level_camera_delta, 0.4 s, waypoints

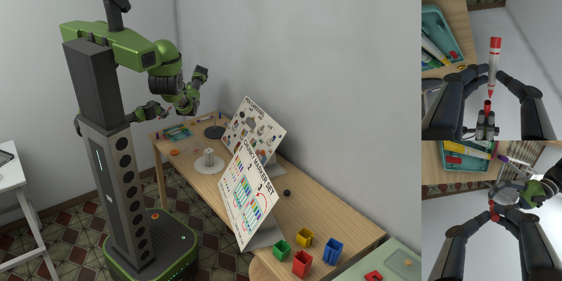R -230 1001 1920, -76 61 -20, -36 -66 -66, 4, tips 0 -9 144, 12 11 146, -12 12 146. L -317 1063 1896, 41 64 65, -53 -42 74, 10, tips 0 15 145, 12 -12 146, -12 -12 146. Base. Camera 1169, -2 56 83, 100 3 0

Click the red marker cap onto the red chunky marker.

R500500500500500500496t500509496i500491497m500490496 L507493497498499503490t500474486i500522489m500522490 B500500500
